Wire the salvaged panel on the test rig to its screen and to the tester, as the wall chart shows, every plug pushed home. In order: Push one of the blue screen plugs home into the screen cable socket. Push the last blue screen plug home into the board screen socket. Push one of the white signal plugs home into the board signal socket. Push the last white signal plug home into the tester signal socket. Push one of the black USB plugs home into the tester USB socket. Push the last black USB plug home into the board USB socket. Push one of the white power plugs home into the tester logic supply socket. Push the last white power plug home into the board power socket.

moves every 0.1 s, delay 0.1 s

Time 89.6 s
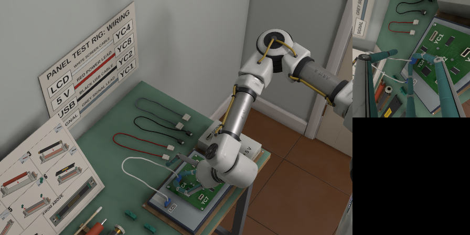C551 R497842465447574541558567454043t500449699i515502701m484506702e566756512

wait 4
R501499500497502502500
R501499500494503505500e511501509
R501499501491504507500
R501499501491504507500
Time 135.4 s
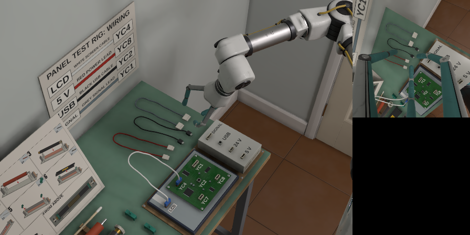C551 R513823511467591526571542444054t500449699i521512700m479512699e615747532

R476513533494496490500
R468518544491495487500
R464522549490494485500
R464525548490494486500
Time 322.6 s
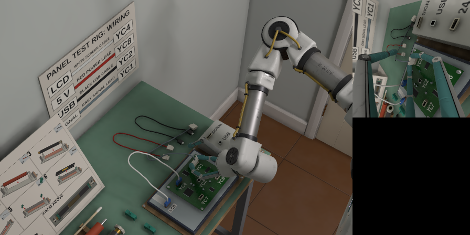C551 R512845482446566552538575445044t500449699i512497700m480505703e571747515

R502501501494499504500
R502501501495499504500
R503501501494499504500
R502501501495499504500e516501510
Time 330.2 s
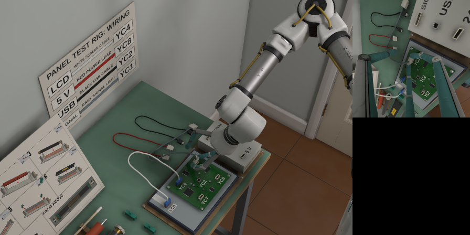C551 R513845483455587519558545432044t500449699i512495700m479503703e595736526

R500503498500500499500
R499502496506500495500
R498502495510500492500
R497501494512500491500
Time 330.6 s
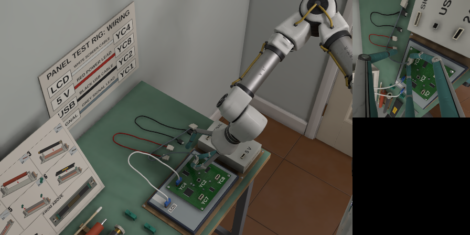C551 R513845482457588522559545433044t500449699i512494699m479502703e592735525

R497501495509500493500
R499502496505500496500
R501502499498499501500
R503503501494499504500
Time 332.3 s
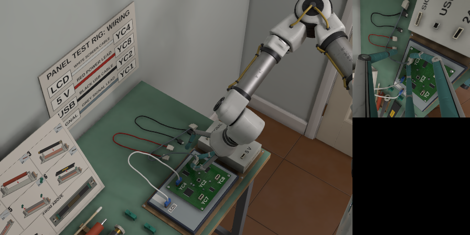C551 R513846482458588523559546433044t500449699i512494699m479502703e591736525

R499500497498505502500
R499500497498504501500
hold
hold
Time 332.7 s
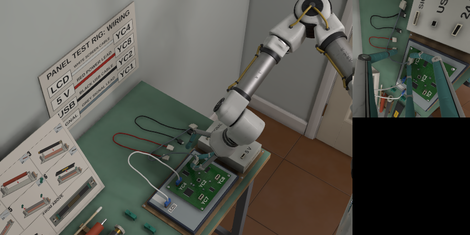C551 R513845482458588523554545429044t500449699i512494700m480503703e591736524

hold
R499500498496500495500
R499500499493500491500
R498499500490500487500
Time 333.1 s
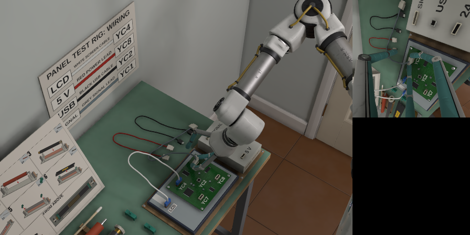C551 R513845482459589522555543428044t500449699i513494700m480504703e591736525

R497499500489500486500
R497499499491500489500
hold
hold
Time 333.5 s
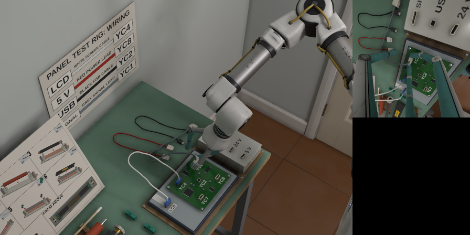C551 R513845482472595513559528424044t500449699i512494699m480503703e592736525

R501500497499499499500
Re502499501
R501501497
hold
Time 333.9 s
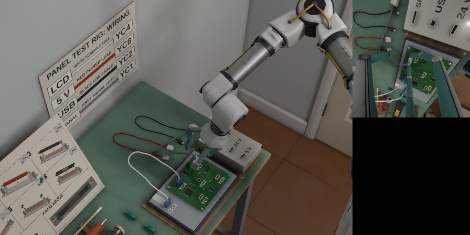C551 R513845482473596511559526424044t500449699i512494699m480503703e593735525

hold
R501501497501500502500
R501502496503500504500
R502502496504500506500
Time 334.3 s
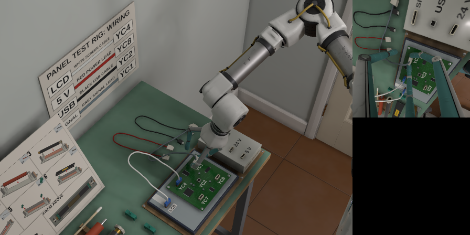C551 R513845482472595512559527424044t500449699i512494699m480503703e592735525

R502502496505499506500
R502502496505499506500
R501503496505499506500
R501503496505500507500
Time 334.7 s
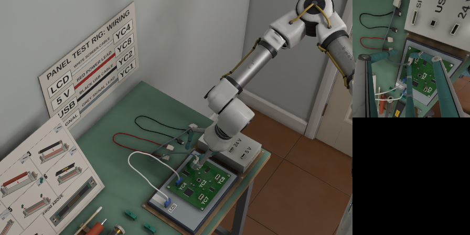C551 R513845482466592517557535426044t500449699i512494700m480503703e592735525

R501503496505500507500
R501503497505500507500e497502499
R501503497505499506500
hold
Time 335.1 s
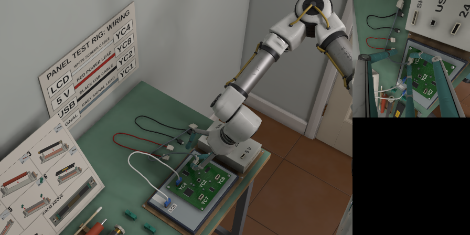C551 R513845482459589522554543428044t500449699i512494699m480503703e591735524

hold
R500502498501500501500
hold
hold
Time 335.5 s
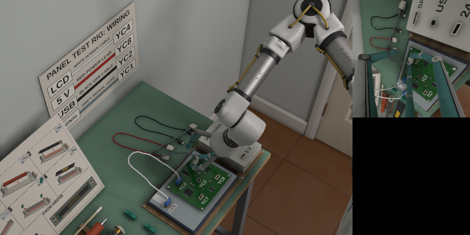C551 R513846482457587524553546429044t500449699i512494699m480503703e590735524

hold
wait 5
R500501498495500499500
R499501499490500497500
R499501499489501496500
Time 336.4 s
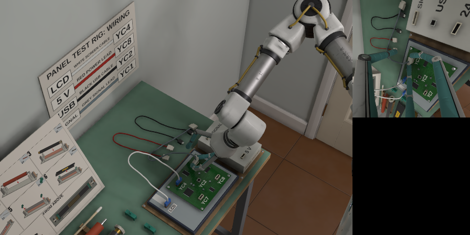C551 R513846482457587523553545428044t500449699i513493699m480503703e592736525

R498500499491501494500
R498500497496500493500
R498500496501500491500
R498501495505500492500
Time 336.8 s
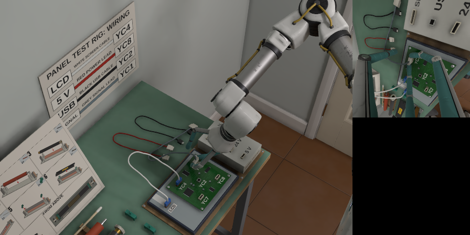C551 R513846482462591516555536424044t500449699i513493699m480503703e593735525

R499501495508500494500e475493487
R500502496508500498500e481495490
R502502497507500503500e490496494
R503503498505500508500
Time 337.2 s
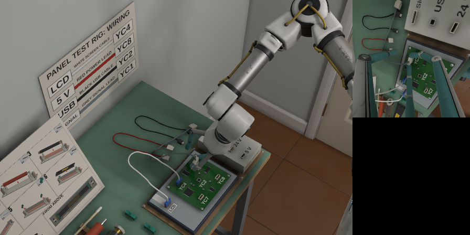C551 R513845482467592522556538427044t500449699i512493699m480503703e586733522

R504503499502501512500
R504504500500501515500
R504504499500501516500
R503504499501501514500
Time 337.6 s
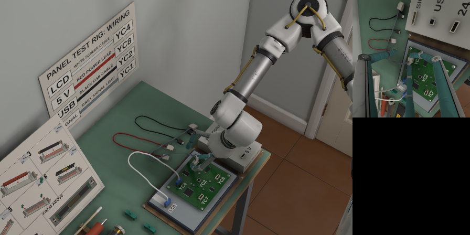C551 R513846482456586525550547427044t500449699i512493699m480503703e590735524

R501504497503501511500
R499503496506501506500
R498502495508501501500e478502490
R497501495509502496500
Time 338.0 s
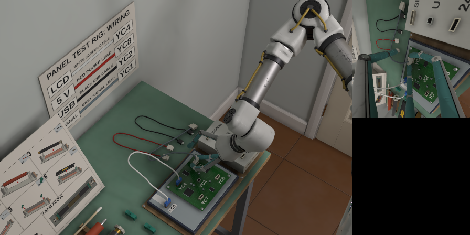C551 R513846482447580529544555429044t500449699i512493699m480504703e588738524

R497501495508502493500
R497501497504502492500
R498500498499501492500
R499500500493501493500
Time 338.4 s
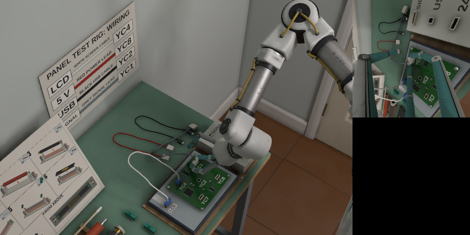C551 R513846481453581536546557432044t500449699i512492699m481504703e581736520

R500499501489501495500
R501500501490500497500
hold
hold
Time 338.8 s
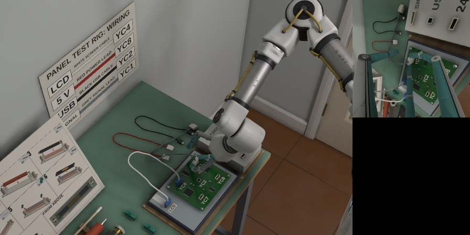C551 R513846482458586529548548426044t500449699i512492699m480504703e587736523

R500501498
hold
hold
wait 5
R500501499499494498500
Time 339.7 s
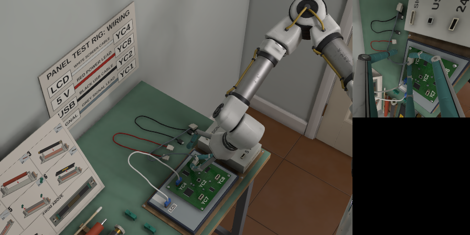C551 R513846482458587527548547426045t500449699i512492699m480504703e587736523

R500500500499489497500e512495504
R500500501499484496500
R500500501499482496500e522500509
R500500501499482495500e524508511
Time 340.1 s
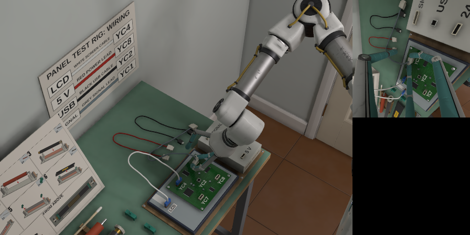C551 R513846482458588521559544432044t500449699i512493699m480503703e591734524

R500500501499482496500
R500500500500486497500
hold
R500501498500496499500
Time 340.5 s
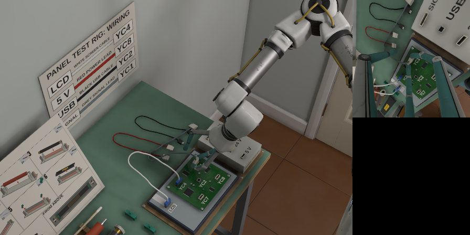C551 R513845482458590514570542442044t500449699i513496700m479501703e596736527

hold
R500501498
hold
hold
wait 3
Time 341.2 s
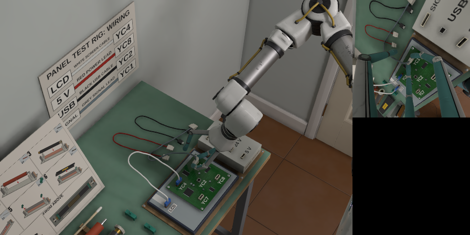C551 R513846482459590514571541443044t500449699i513496700m479501703e597736527

hold
hold
R501502497
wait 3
Ri477504492m525498492
Ri477505492m526499492
hold
hold
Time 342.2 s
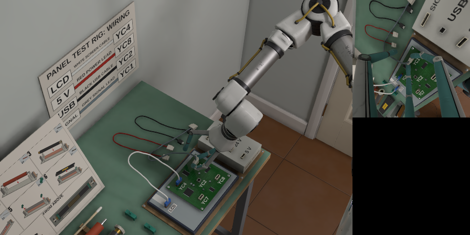C551 R513846482459590514571541443044t500449699i513497698m480501702e597736527

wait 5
R501502497
hold
hold
R501504498
R501506498
R501507498
R500508498
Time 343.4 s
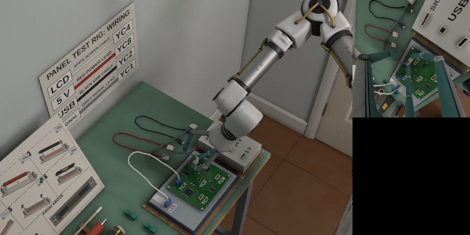C551 R513846482458590514571542443044t500449699i512496697m479500702e597736527

hold
R500507497
hold
hold
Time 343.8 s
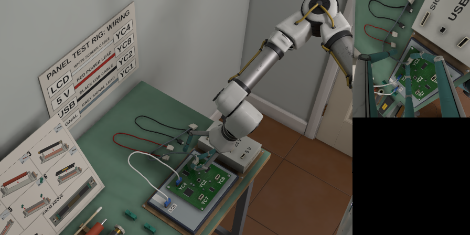C551 R513847482458590514571542443044t500449699i513495697m480499701e596737527

Ri480500493m515504498
Ri469498488m526498492
hold
Ri471501490m528498491
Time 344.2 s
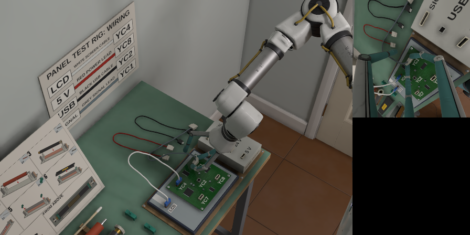C551 R513847482458590514571542443045t500449699i511494695m478498701e596737527

Ri472502491m528499492
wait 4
R500505498
R500506498
R501507498
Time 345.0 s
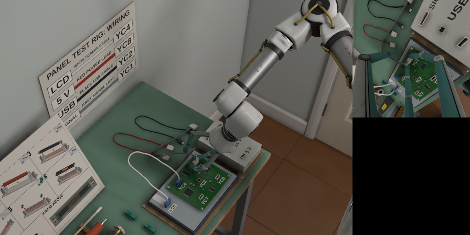C551 R513847482458590514571542443045t500449699i511493695m478497701e596737527

R501508499
hold
hold
hold
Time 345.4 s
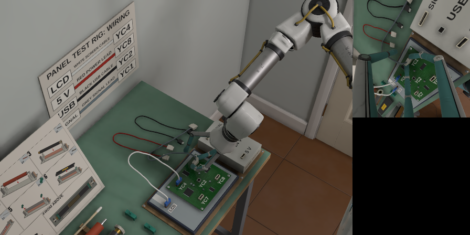C551 R513848482458590514571542443045t500449699i510492694m477496701e597738527

R500508499
R501509499
hold
hold
hold
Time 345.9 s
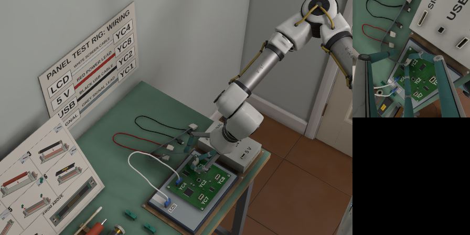C551 R513849482458590514571542443046t500449699i510492694m477496701e597738527

R499504499
R498502499
hold
hold
hold
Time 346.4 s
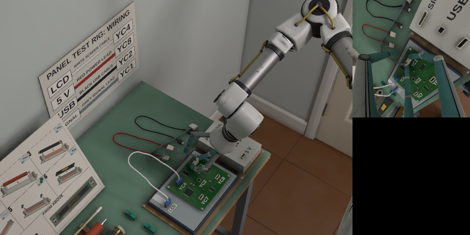C551 R513849483458590514571541443045t500449699i510493694m477497701e597738527

Ri490513505m517506499
Ri482514503m530507494
Ri479512502
Ri478512502
Rm530504493
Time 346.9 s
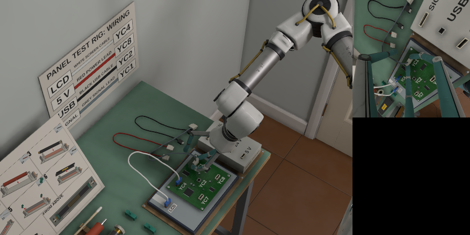C551 R513848483458590514570542443044t500449699i510495698m477501702e597737527

Ri478511500
Ri482510500
hold
hold
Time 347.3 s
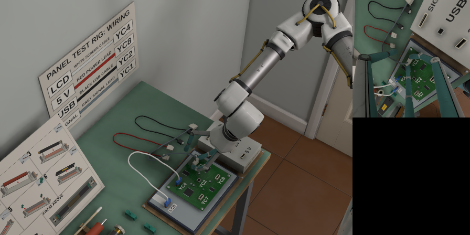C551 R513847483458590515570542443044t500449699i509495700m476502703e597737527

R499506498m519502496
R499503499
R500501499
R500499498i490506500
Ri490504499m521501495
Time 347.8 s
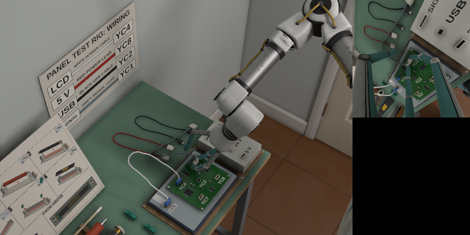C551 R513847483459590514570542443044t500449699i507496701m475503704e597737527

Rm514500497
Ri489503498m513499497
hold
hold
Ri504502499m500501500
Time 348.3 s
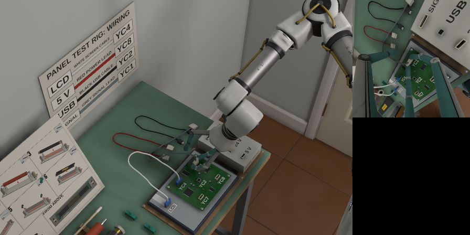C551 R513847483459590514571541443045t500449699i508496701m475502704e598737527

hold
Ri504503499m501501500
Ri503503499m502501500
Ri505504500
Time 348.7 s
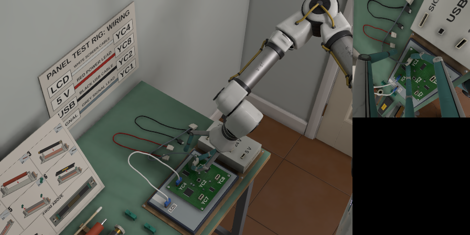C551 R513847483459590514571541443047t500449699i513499699m474503704e598737527

Ri507504501m501500500
Ri509505502m501499500
Ri509505502m501498500
Ri507504501
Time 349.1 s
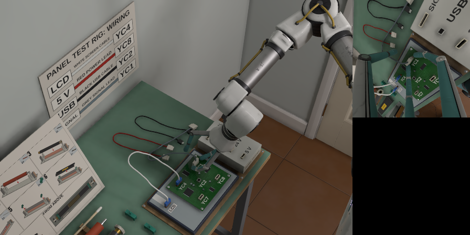C551 R513847483459590513571541443054t500449699i522504701m474503704e598737527

Rm502498499
Ri504502500
Ri505503500
Ri506504501m502499499
Ri506504501m502500499
Ri505504502m502500500
R500498498i503503502m501501500
R500497497i500502502m501501501
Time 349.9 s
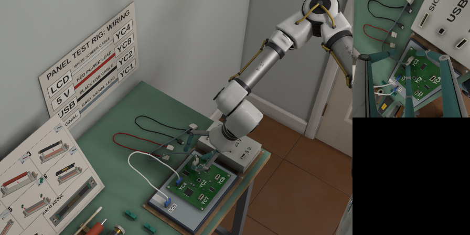C551 R513847483459590514571541443057t500449699i527506701m475503703e598737527

R499494496i499502502
R499490494i498501501m500500501
R500483494i497500499e502490498
R502475494i498502498m499505499
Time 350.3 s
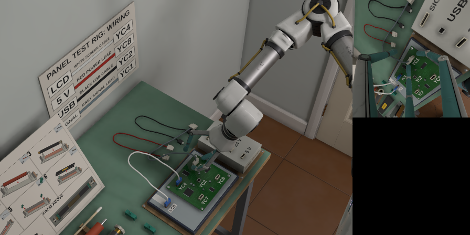C551 R513845482459590514571541443056t500449699i526508703m475503704e597736527

R505464495i499504499m499508499
R507456498i499504498m500508499
R507455508501498499500i499503499m498506499
R505460521503496499500i499502499m498504499e536486506
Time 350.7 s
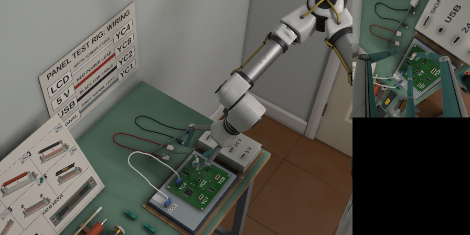C551 R514835481459590514571541443057t500449699i524511700m475511703e603730527

R501471538505493498500m499503498e538493507
R498481552506490497500m501501498e539503508
R496487561507488496500m502500498e541516511
R496490564507488497500m503499498
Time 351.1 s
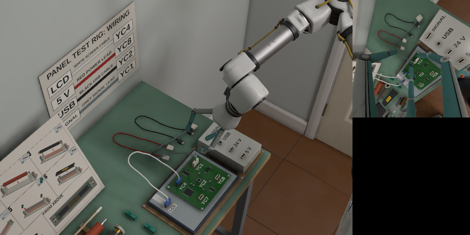C551 R515826493460590515576542451059t500449699i523513700m475514701e614729529

R497492557507489497500
R498493545506491498500
R498495528
hold
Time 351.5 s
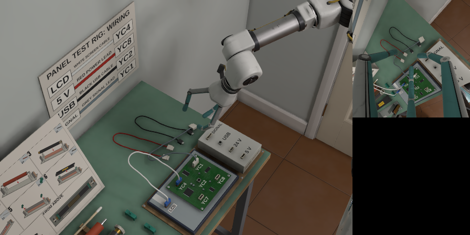C551 R514824511461591516583542463057t500449699i523513700m477513699e622733531

hold
hold
hold
hold
hold
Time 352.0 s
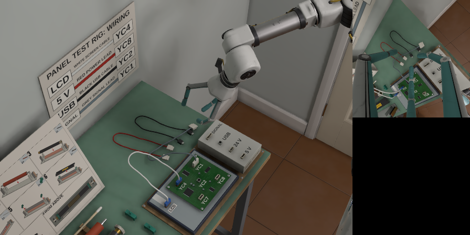C551 R514823513461591516583542464057t500449699i523513700m477513699e622733531

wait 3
R499500501500496499500
R497502504500492498500
R495504508499486497500
R492506511499481496500
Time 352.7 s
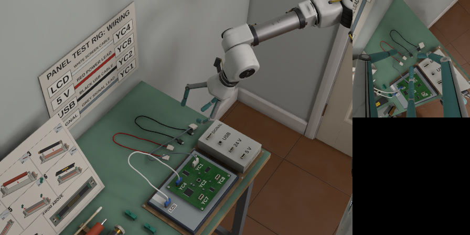C551 R513824514462591514586541470057t500449699i523513700m477513699e622734531

R491507512499477495500
R490507513499476495500
R489508513499475494500
R489507514498475494500
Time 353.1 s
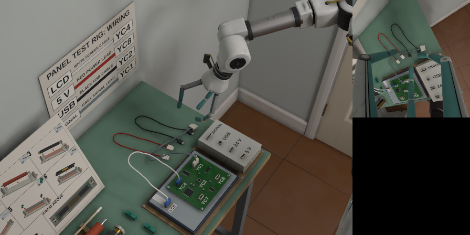C551 R510827518465594503593535492057t500449699i523513700m477513699e621738532

R489508514498475494500
R489508514498475495500e482508499
R489508513499475495500e478508498
R490508513499476495500
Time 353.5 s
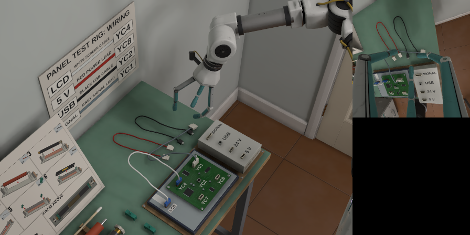C551 R507830522472596492594529517057t500449699i523513700m477513699e615740531

R490512511499476495500
R490517511499476495500
R491526509499475494500
R492531508499476494500
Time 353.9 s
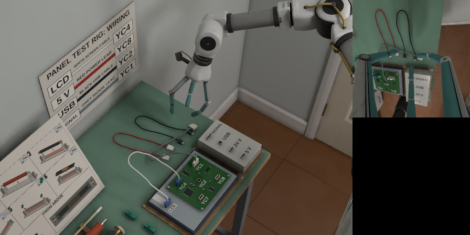C551 R505835526481597485588524540057t500449699i523513700m477513699e606744530

R494530506499479495500
R496525504499483497500
R498515501499489498500
hold
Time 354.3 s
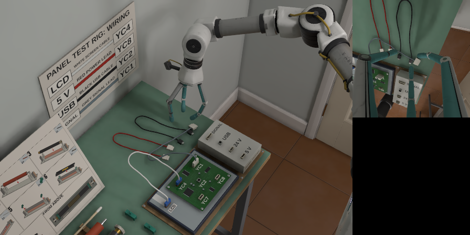C551 R504844527490597480579520557057t500449699i523513700m477513699e597750528

hold
R500499499
hold
hold
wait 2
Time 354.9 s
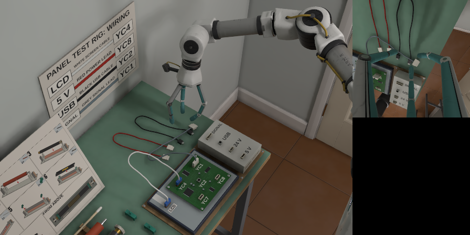C551 R504845528490597479578520559057t500449699i523513700m477513699e596750528

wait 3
R503502496
R506507494501499500500
R511514490501498501500
R514519488500497501500
R513520489
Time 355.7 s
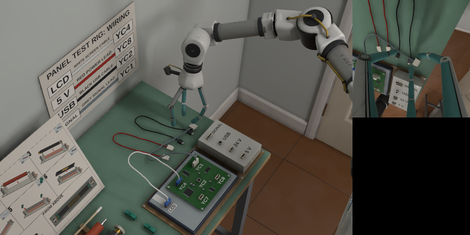C551 R506848526490597480577520560057t500449699i523513700m477513699e598751529

R510518491500498500500
R506514494
R503511496
R502509498
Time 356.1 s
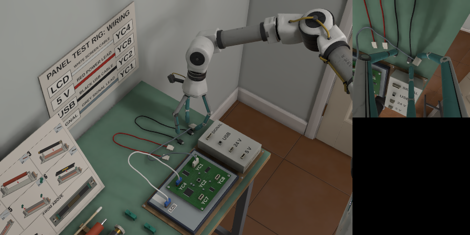C551 R508854524491597480576520561057t500449699i523513700m477513699e600754529

R501507498
hold
hold
hold
